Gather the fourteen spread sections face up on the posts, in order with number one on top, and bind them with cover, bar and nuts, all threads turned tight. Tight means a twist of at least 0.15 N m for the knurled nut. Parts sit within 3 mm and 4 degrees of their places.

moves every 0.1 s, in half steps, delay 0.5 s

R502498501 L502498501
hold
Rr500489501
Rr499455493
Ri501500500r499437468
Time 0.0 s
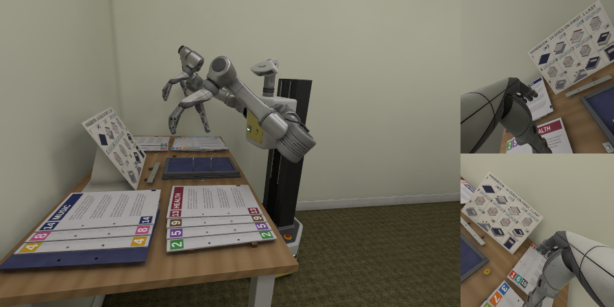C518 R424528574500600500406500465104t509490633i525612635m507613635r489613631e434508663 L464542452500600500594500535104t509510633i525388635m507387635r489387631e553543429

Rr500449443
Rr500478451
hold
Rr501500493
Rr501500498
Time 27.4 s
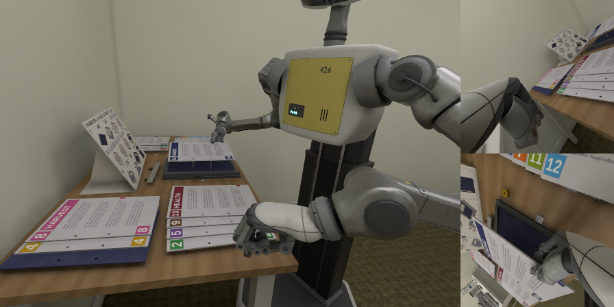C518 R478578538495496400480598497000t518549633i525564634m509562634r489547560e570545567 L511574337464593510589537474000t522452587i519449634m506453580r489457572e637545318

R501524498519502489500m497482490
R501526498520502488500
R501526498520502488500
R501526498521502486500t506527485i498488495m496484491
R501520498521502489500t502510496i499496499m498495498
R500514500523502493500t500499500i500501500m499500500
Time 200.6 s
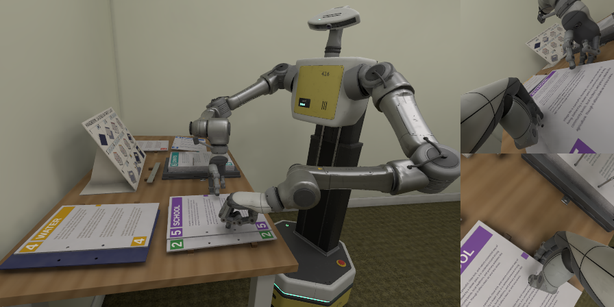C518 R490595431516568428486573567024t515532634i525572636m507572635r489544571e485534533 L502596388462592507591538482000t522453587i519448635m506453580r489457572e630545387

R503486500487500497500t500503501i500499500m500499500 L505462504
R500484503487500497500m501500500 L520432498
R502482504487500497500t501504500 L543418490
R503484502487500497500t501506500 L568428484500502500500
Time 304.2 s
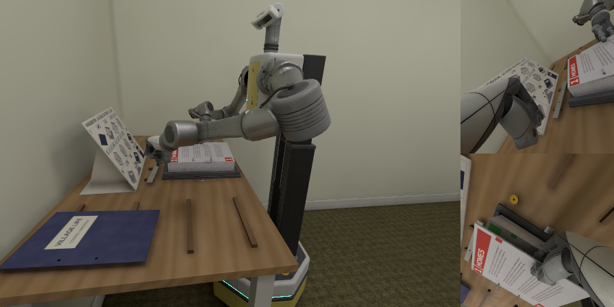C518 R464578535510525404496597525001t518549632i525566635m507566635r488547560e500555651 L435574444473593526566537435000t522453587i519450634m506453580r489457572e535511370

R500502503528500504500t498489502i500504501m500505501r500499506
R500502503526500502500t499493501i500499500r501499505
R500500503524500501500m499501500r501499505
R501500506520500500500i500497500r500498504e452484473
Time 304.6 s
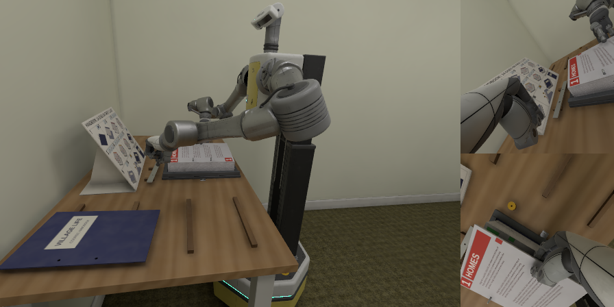C518 R464579535509544411495590544006t518547632i525569634m507569634r488547560e488554646 L435574444473593526566537435000t522453587i519450634m506453580r489457572e535511370

R499500512517500501500e459474488
R499496514514498501500m500499500e467472494
R498490516512498501500i500498500m500498500e468470495
R496476515512500501500e457456497
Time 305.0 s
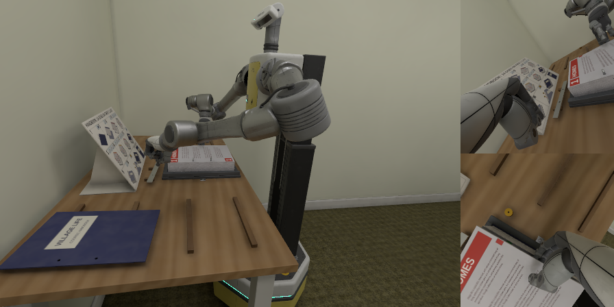C518 R463580536508561421493579561027t516533634i525576636m507576635r489545567e476553639 L435574444473593526566537435000t522453587i519450634m506453580r489457572e535511370

R492454517510500500500m500498500e444432497
R479452517506500499500i500499500m501497500e449416511
R462470519498502499500i500498500e474420533
R462486516493502499500i500497500m500497500e500450533
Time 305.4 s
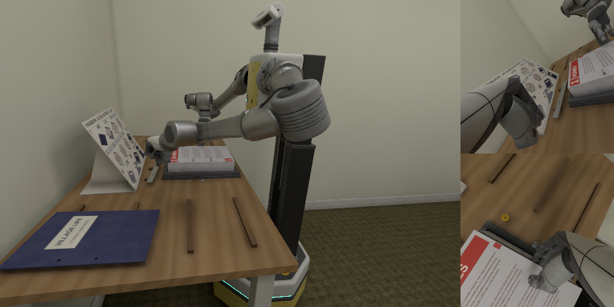C518 R463580538508571430493571571028t515531634i525574636m506577635r489543571e467548635 L435574444473593526566537435000t522453587i519450634m506453580r489457572e535511370

Re505482519
R498498503
hold
hold
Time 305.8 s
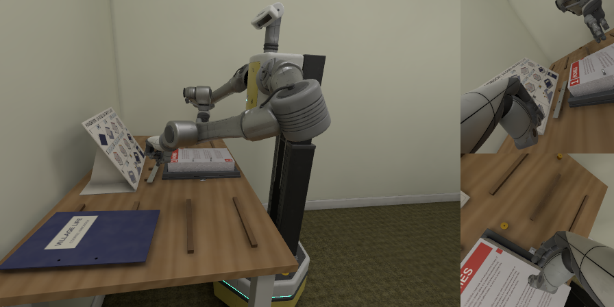C518 R460573542507576435492565575026t515531634i525573636m507574635r489543571e457535636 L435574444473593526566537435000t522453587i519450634m506453580r489457572e535511370

hold
hold
hold
B500503502
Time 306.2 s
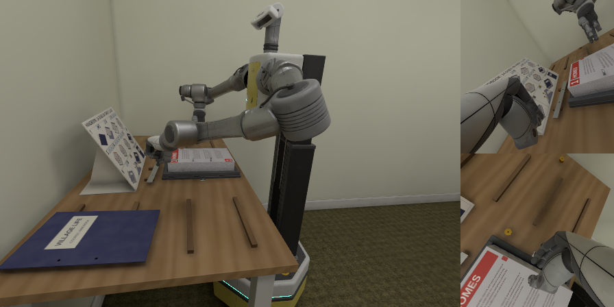C518 R455571544507574433493568573023t515531634i525570636m507571635r489543571e457528641 L435574444473593526566537435000t522453587i519450634m506453580r489457572e535511370

B499510507
B497521515
B495532524
B493542531
B491550537
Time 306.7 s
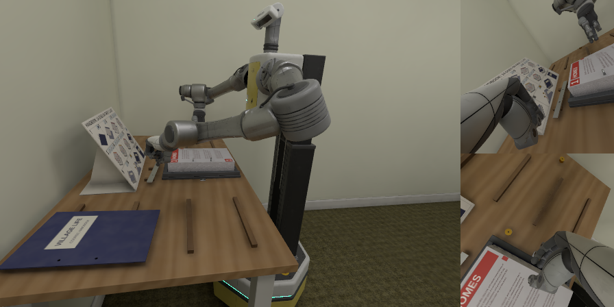C518 R455571543507574433493568573023t515531634i525570636m507571635r489543571e457528641 L435574444473593526566537435000t522453587i519450634m506453580r489457572e535511370

B490557542
B489561545
B489564547
B489564548
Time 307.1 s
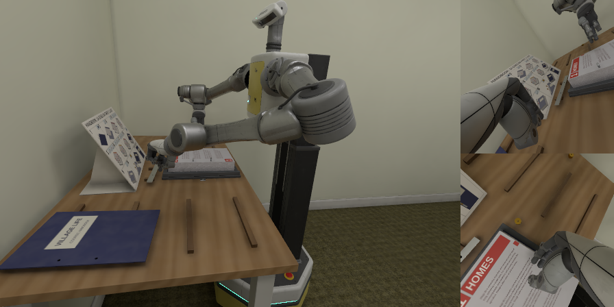C518 R457571528511573433489568572023t515531634i525570636m507571635r489543571e454528628 L443574428472593524569537438000t522453587i519450634m506453580r489457572e545511361

B488564548
B489560545
B491555540
B492548536
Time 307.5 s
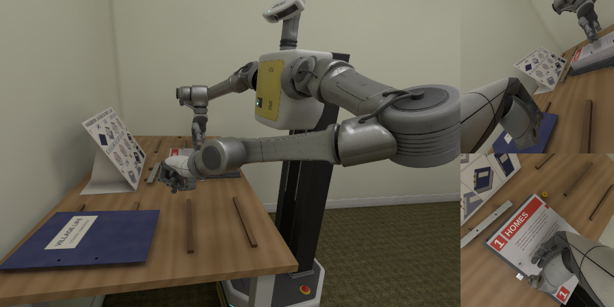C518 R466571491519573435480568571023t515531634i525570636m507571635r489543571e451528592 L465574390469593521577537448000t522453587i519450634m506453580r489457572e573511338

L498498506 B493539529
B495529522
B497519514
hold
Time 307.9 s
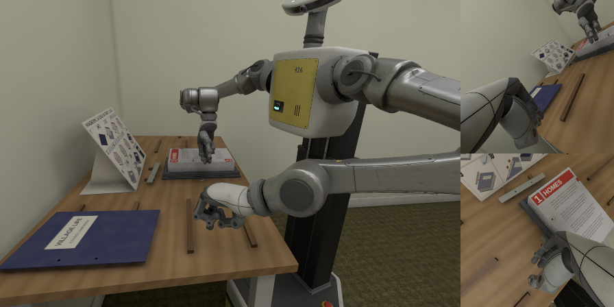C518 R482571453528574439470567567023t515531634i525570636m507571635r489543571e451528551 L494574352466593517583538459000t522453587i519450634m506453580r489457572e609511317

hold
hold
hold
hold
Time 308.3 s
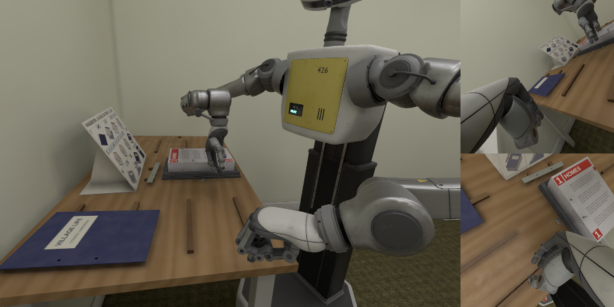C518 R492571433533574441464567565023t515531634i525570636m507571635r489543571e455528525 L513574333465593514586538466000t522453587i519450634m506453580r489457572e633511306

R482500494502504501500 L478498506500498500500
R456502488502510501500 L446496514500494500500
R434504481503514500500 L421496517500492500500
R422504477503514500500 L408496520499490502500
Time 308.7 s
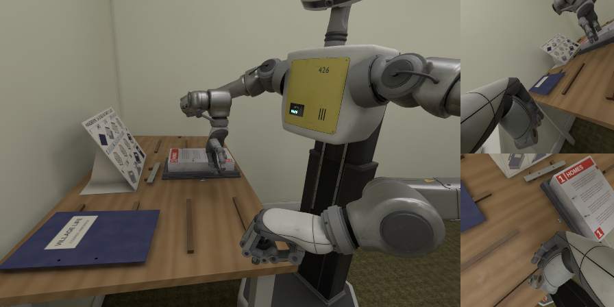C518 R492572432533573441464568564023t515531634i525570636m507571635r489543571e456528522 L514574333465593513586537466000t522453587i519450634m506453580r489457572e636511305

R417504473503516502500 L402496522499488502500
R417504473503518502500 L403496523500488503500
R416504475503518502500 L402496525500490503500
R414504474503516502500 L402500528499490502500
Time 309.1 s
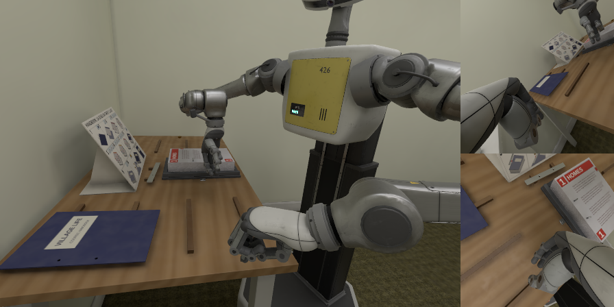C518 R486572430530574440467567567023t515531634i525570636m507571635r489543571e455528522 L507574334465593513587537469000t522453587i519450634m506453580r489457572e632518305

R414506474505516504500 L402502528498488503500
R415506472505516504500 L402504528498488503500
R417508473503516502500 L404506529499490502500
R417508473503516502500 L404510529499490502500
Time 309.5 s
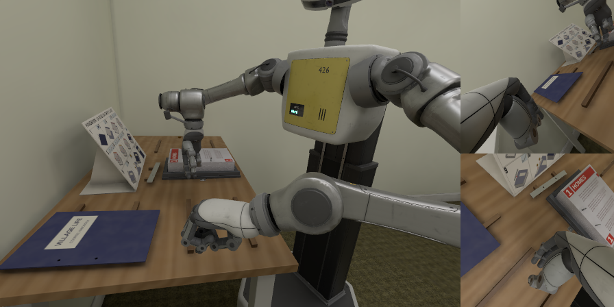C518 R467573424523576440476565572023t515531634i525570636m507571635r489543571e454525519 L485574338464592511589538476000t522453587i519450634m506453580r489457572e614537309

R417512476505516504500 L405514527498490503500
R417514473505516504500 L407516529498490503500
R418520474505516504500 L408522530499490502500
R420526476505514504500 L411528530499490502500
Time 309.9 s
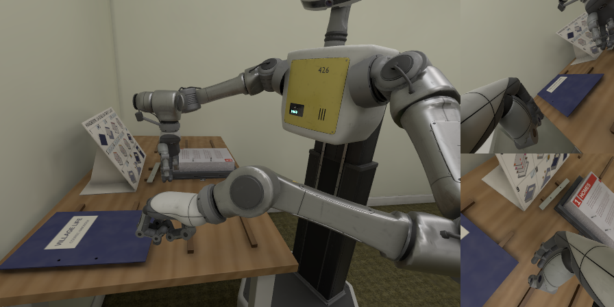C518 R448575417515579440484562577023t515531634i525570636m507571635r489543571e451523512 L463575344462592508591538483000t522453587i519450634m506453580r489457572e593549316

R429534477503512502500 L417540529498490503500
R441542482503512502500 L428550525498492503500
R459542488503508502500 L451550517
R478538493502506504500 L474544510499496502500
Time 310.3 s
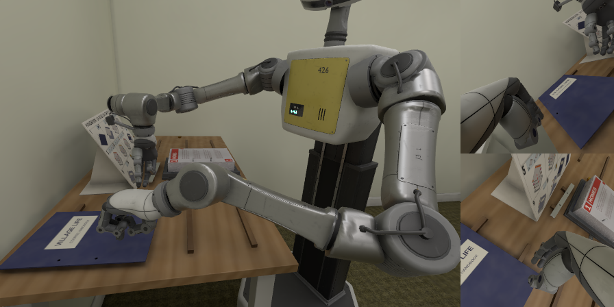C518 R429578412508581442493559581023t515531634i525570636m507571635r489543571e449522503 L442578350462592505591539489000t522453587i519450634m506453580r489457572e572555327

R494522495 L492526504
hold
hold
R503498500500500500500
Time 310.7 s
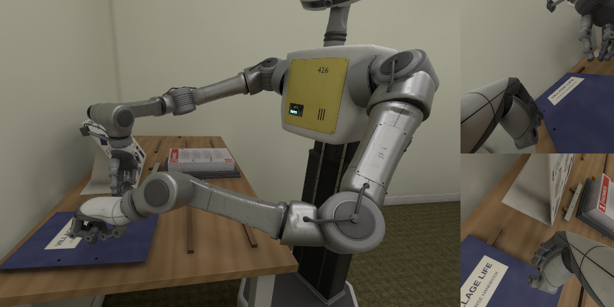C518 R414586408504583444499556583023t515531634i525570636m507571635r489543571e449522492 L426587355461592503592539494000t522453587i519450634m506453580r489457572e555558341

hold
hold
hold
hold
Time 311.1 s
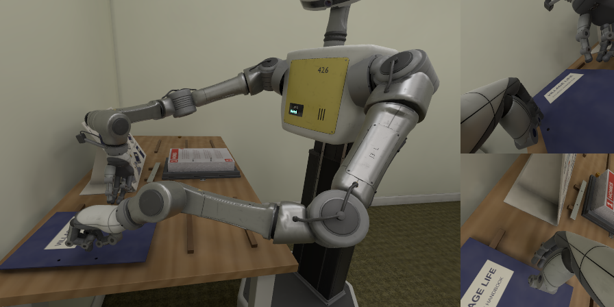C518 R411591407501583444501556583023t515531634i525570636m507571635r489543571e450524489 L422593357461592502592539495000t522453587i519450634m506453580r489457572e552560346

hold
R503496500 L504498498
R504496498
hold
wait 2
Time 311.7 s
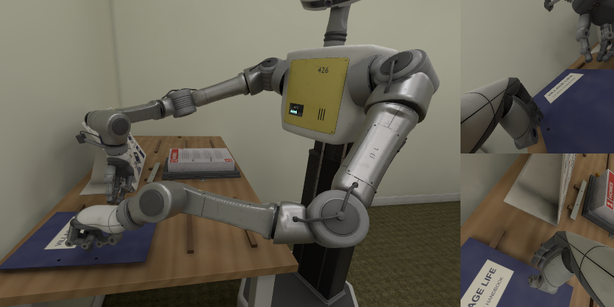C518 R411591407501583444501556583023t515531634i525570636m507571635r489543571e450524488 L422593356461592502592539495000t522453587i519450634m506453580r489457572e552560346

R503514500e507516488 L502510501
R502530497500498500500 L499522504
R502536497 L499526504
R501530496 L502524501
R503518490 L504514498
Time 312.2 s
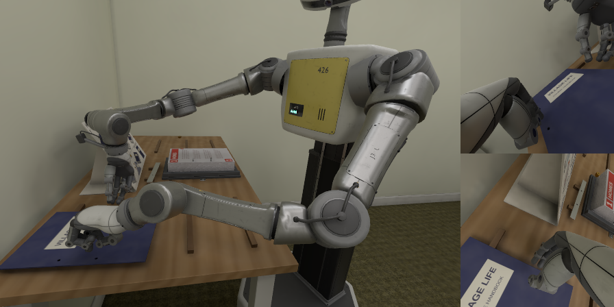C518 R411591407501583444501556583023t515531634i525570636m507571635r489543571e450524488 L422593356461592502592539495000t522453587i519450634m506453580r489457572e553560346

R505504484499500502500
R505498484494500501500 L503508500500500500500
R504496488489500501500 Li500499500
R502494494484500501500m500499500
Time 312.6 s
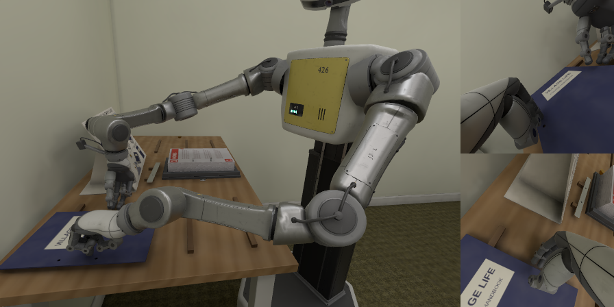C518 R411596406502583444500556583023t515531634i525570636m507571635r489543571e451527487 L422596357461592502592539495000t522453587i519450634m506453580r489457572e552561348

R503492500482500501500m500499500 Li500498501
R502490501479500501500 L503506500i500499501
R503488500479500501500i500499499 Li499497501
R503488500479500501500
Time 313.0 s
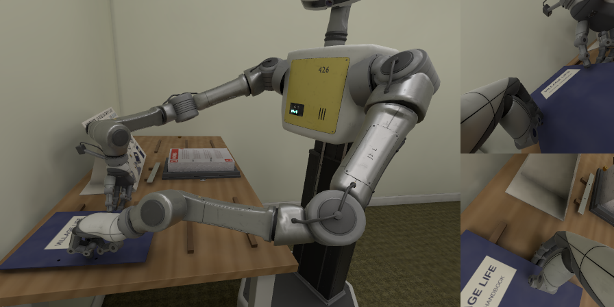C518 R411598404502582443500557582023t515531634i525570636m507571635r489543571e452528485 L422598357460592502591540495000t522453587i519449634m506453580r489457572e552561349

R501490498479500501500 Li500499500
R502492494480500500500 Li500498501
R505494491484500501500t500501500i500501500m500498500 Li500499500
R504488488489500501500t501504500m500499500
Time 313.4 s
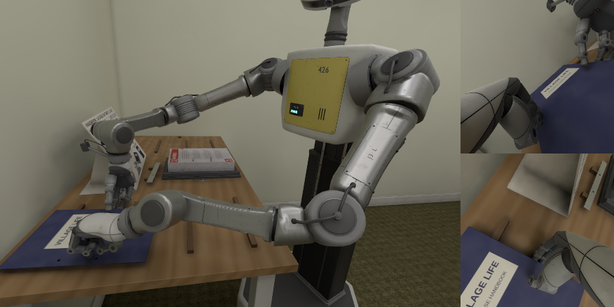C518 R412597402501574433499567574023t515531634i525571636m507571635r489543571e453531491 L422598357460592502591540495000t522453587i519449634m506453580r489457572e552561349

R503480490490500500500 L503506500i499500500
R503472490493500502500t501504500i500501500 L503488500
R504466488t501504500 L506464499i500501500
R506464489500498503500 L518436494500502500500i500500501
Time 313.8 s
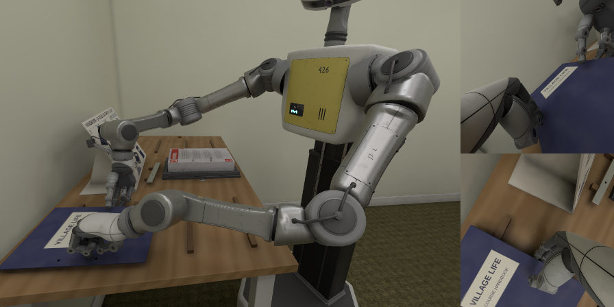C518 R412595401501563423499577563023t515531634i526571635m507571635r489543571e454534498 L422598357460592502591540495000t522453587i519448634m506453580r489457572e552561349

R506462489500498503500t501503500 L539424490
R506462489500500503500t500503500 L561432487500506500500i500501500
R504462488499500504500t500503500 L578444485501508498500i500499500
R505464487t500503500 L590458482501510498500i500499500e570482430
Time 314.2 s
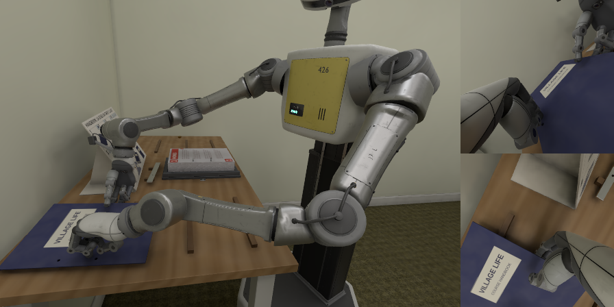C518 R412591399500558418498582558020t516535634i526572635m507571636r489543571e454534500 L422597357460592502592540495000t522453587i518448635m506453580r489457572e552561348

R505466487499498502500t500503500 L595468483501512498500
R505466484500498503500t500503500 L596476484501512498500
R505466484t500503500 L598482485501510498500
R506468482499498502500t500503500 L601486485501512498500
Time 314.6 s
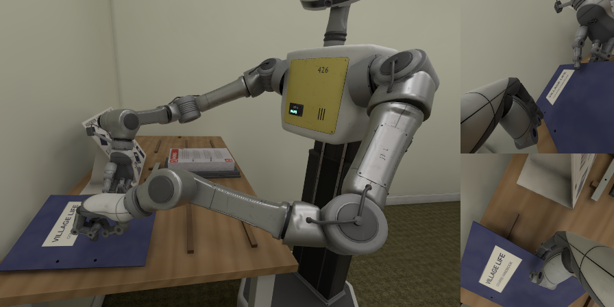C518 R413584397500558418496582558016t517539634i526573635m507571636r489543571e453531499 L429583355460592502591540493000t522453587i519449634m506453580r489457572e559559339

R505466481499498502500t500503499i500498500m500496499 L602488486501512498500
R505468481500498503500t501515493i499492498m500490496r500501498 L601492487502512497500
R505470481t503528485i498485495m499484493r500500497 L600496489502512497500
R505468481500500503500t504532480i498482494m499482491r500500497 L601496490501512498500
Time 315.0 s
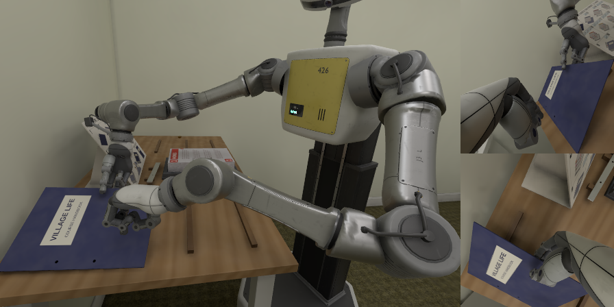C518 R413577394499557418494582557013t517543634i526573635m507571636r489543571e451528498 L446576351461592505591540487000t522453587i519448634m506453580r489457572e576556326

R507466485499498502500t503529482i498485495r500500497 L602498493500512497500
R509458495t503528483m499483492r500500497 L601500495500512497500
R512452507496498502500t503529482i498484494r500500497e496490505 L595502495501512498500
R519446530494496501500t503529482r500501497e498494532 L578502497501510498500
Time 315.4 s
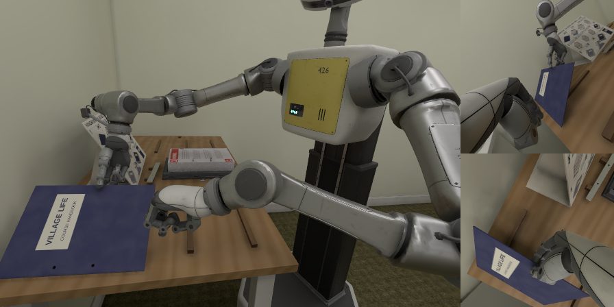C518 R414570390499557418492582557007t518547634i526571635m507569635r489543571e450524494 L467574348461592508590540480000t522453587i519448634m506453580r489457572e596551317

R528446555493494499500t503529482r500501497 L558502500501508498500
R535456578490494500500t503529482r500501497 L532500502
R541468590488492499500t503529482r500501497
R543478597487492497500t503529482 L502500504
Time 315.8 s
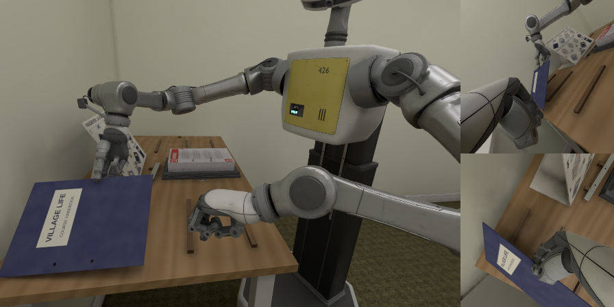C518 R415564386500557418491582557000t519553631i525567634m507565634r489544567e449521492 L489573346463592510588538473000t522453587i519448634m506453580r489457572e617540311

R542484599487492497500t503529482r500502499
R542490602487492497500t503529482
R542494602487492497500t503529482
R540498602487494497500t502529482
